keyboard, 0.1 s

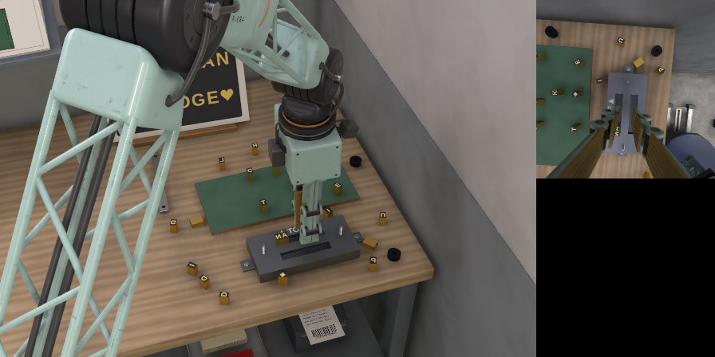R 53 1003 900, 2 100 0, 23 0 -97, 26. Base. Camera 1077, -1 70 71, 100 1 0

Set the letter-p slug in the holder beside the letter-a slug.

> d21 s7 e3 l1
